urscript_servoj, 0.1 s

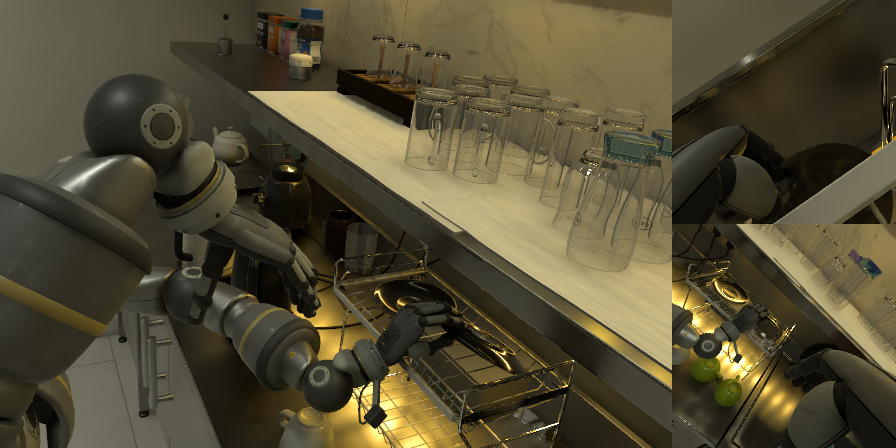R joints 49 118 40 95 -62 103 -157, 453 -377 1330, 0 0 -100, 100 0 0, 81, tips 13 -10 103, 18 89 104, 3 90 105, -11 90 102, -24 88 86. L joints 120 -19 -91 53 -38 -67 109, 810 -271 1158, 98 -20 -7, -7 1 -100, 0, tips 16 -42 99, 17 -53 105, 3 -51 104, -11 -48 102, -23 -49 92. Torso joints 128. Camera 284 -833 1628, 44 81 -39, 89 -44 10
servoj([0.8476, 2.0621, 0.6921, 1.6583, -1.0770, 1.7919, -2.7440]) # right
rq_move(0) # right
set_thumb([0.013, -0.010, 0.103]) # right
set_index([0.018, 0.089, 0.104]) # right
set_middle([0.003, 0.090, 0.105]) # right
set_ring([-0.011, 0.090, 0.102]) # right
set_little([-0.024, 0.088, 0.086]) # right
servoj([2.0921, -0.3258, -1.5954, 0.9329, -0.6679, -1.1682, 1.8959]) # left
rq_move(255) # left
set_thumb([0.016, -0.042, 0.099]) # left
set_index([0.017, -0.053, 0.105]) # left
set_middle([0.003, -0.051, 0.104]) # left
set_ring([-0.011, -0.048, 0.102]) # left
set_little([-0.023, -0.049, 0.092]) # left
set_torso([0.128])

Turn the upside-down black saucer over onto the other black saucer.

servoj([2.0916, -0.3224, -1.5936, 0.9431, -0.6648, -1.1716, 1.8909]) # left
set_thumb([0.019, -0.067, 0.080]) # left
set_index([0.017, -0.028, 0.093]) # left
set_middle([0.004, -0.043, 0.101]) # left
set_ring([-0.010, -0.045, 0.101]) # left
